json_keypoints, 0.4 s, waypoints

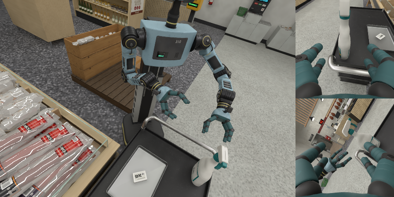R 494 -63 361, 88 47 -10, 19 -53 -83, 77, tips 19 -46 131, 19 47 131, -19 45 131, -19 -46 131. L 605 115 277, 72 -53 -45, -59 -80 1, 90, tips 19 53 131, 19 -53 131, -19 -52 131, -19 52 131. Camera 855 -382 815, -67 28 -69, 24 96 16
{"right": {"points": [389.0, -120.2, 372.8, 484.9, -37.9, 400.7, 503.2, -88.8, 320.6], "thumb": [18.5, -46.2, 130.9], "index": [18.6, 46.6, 131.1], "middle": [-18.6, 45.4, 130.9], "ring": [-18.6, -46.4, 131.0]}, "left": {"points": [519.4, 178.7, 331.0, 572.6, 70.7, 276.9, 637.8, 159.0, 276.4], "thumb": [18.5, 53.3, 131.0], "index": [18.6, -52.7, 131.4], "middle": [-18.6, -52.3, 131.4], "ring": [-18.6, 52.4, 131.3]}}

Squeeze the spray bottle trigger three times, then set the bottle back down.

{"done": true}
